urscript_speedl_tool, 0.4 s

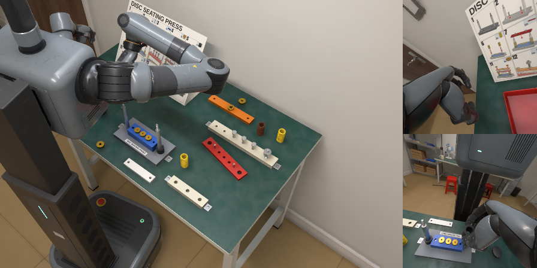R -244 991 973, 22 93 -30, -79 -1 -61, 22, tips 17 26 124, 25 64 125, 6 66 125, -14 43 57. L -480 1078 1306, 0 100 0, -18 0 -98, 19, tips 17 -22 108, 26 -70 109, 6 -44 75, -13 -40 67. Base. Camera 1222, 0 79 62, 100 0 0

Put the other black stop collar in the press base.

speedl(in_tool([-0.057, 0.089, 0.021, 0.07, 0.01, -0.20]), a=5) # right
rq_move(235) # right
set_thumb([0.000, 0.000, 0.000]) # right
set_index([0.000, 0.000, 0.000]) # right
set_middle([0.000, 0.000, 0.000]) # right
set_ring([0.000, 0.000, 0.000]) # right
speedl(in_tool([0.000, 0.000, 0.000, 0.00, 0.00, 0.00]), a=5) # left
rq_move(205) # left
set_thumb([0.000, 0.000, 0.000]) # left
set_index([0.000, 0.000, 0.000]) # left
set_middle([0.000, 0.000, 0.000]) # left
set_ring([0.000, 0.000, 0.000]) # left
set_base([0.000, 0.000, 0.000])
